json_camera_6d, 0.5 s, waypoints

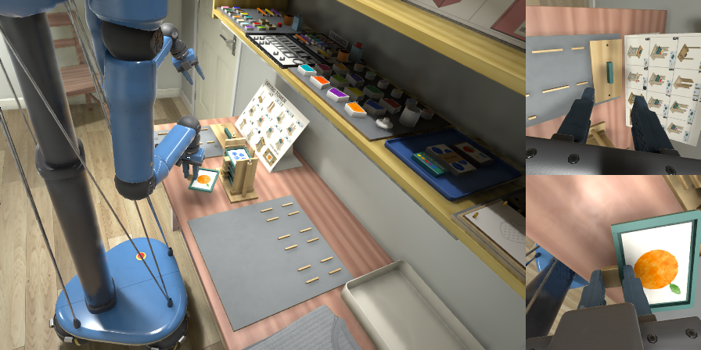R -274 -1 1250, -11 73 67, 98 18 -3, 25. L -289 -423 1429, 33 54 77, 92 -39 -11, 46. Base. Camera 954, 17 -75 -64
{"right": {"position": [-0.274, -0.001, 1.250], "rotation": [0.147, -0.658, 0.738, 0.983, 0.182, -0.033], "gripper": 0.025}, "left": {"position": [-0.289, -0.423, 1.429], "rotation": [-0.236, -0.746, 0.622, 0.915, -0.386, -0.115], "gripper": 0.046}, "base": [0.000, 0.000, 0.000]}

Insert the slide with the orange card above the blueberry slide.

{"right": {"position": [-0.258, -0.062, 1.225], "rotation": [-0.231, -0.669, 0.706, 0.961, -0.042, 0.274], "gripper": 0.019}, "left": {"position": [-0.289, -0.423, 1.429], "rotation": [-0.236, -0.746, 0.623, 0.916, -0.385, -0.114], "gripper": 0.046}, "base": [0.000, 0.000, 0.000]}
